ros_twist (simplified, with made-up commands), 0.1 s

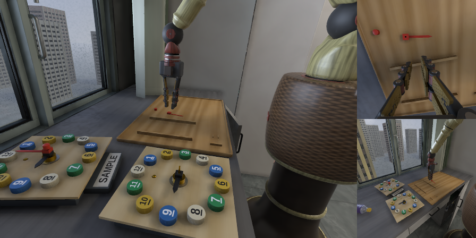R 615 141 86, 0 0 -100, -100 -8 0, 22. Base. Camera 300 835 334, 34 -86 -39, -92 -38 5

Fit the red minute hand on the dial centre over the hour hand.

twist: {linear: {x: 0.079, y: -0.149, z: -0.059}, angular: {x: 0.00, y: 0.00, z: 0.00}}
gripper: {position: 0.022}
cmd_vel: {linear: {x: 0.000, y: 0.000}, angular: {z: 0.00}}
